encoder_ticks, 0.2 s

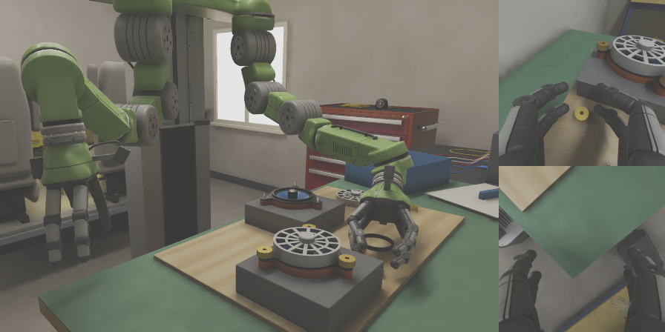R joints 53 -22 85 55 127 149 108, 357 -503 104, 15 2 -99, 78 -61 11, 126, tips 18 -74 147, 18 74 147, -18 74 147, -18 -74 147. L joints -13 25 38 22 78 -68 31, 678 -134 57, 30 -82 -48, -94 -34 0, 39, tips 18 27 147, 18 -28 147, -18 -27 147, -18 27 147. Torso joints 656. Base. Camera 907 -726 351, -65 72 -23, 74 67 1
2646,1796,3018,2671,3496,3746,3271,126,18,-74,147,18,74,147,-18,74,147,-18,-74,147,1895,2327,2482,2297,2937,1270,2401,39,18,27,147,18,-28,147,-18,-27,147,-18,27,147,656,0,0,2048

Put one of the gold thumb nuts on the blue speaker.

2647,1795,3018,2672,3496,3745,3271,126,18,-74,147,18,74,147,-18,74,147,-18,-74,147,1895,2335,2459,2295,2943,1282,2379,38,18,27,147,18,-27,147,-18,-28,147,-18,27,147,656,0,0,2048
